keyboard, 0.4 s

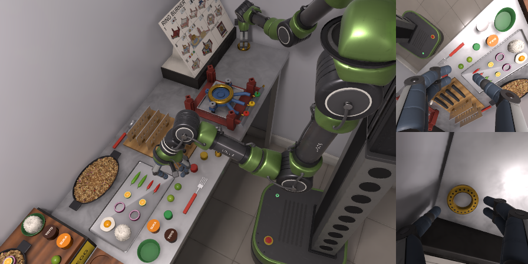R 137 1122 1416, -1 100 0, -4 0 -100, 79, tips 0 -49 145, 12 47 147, -12 47 147. L -167 938 532, 0 100 0, -96 0 -26, 39, tips 0 28 145, 12 -28 146, -12 -27 147. Base. Camera 2011, -7 80 59, 100 9 0

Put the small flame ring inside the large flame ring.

R> a1 f1
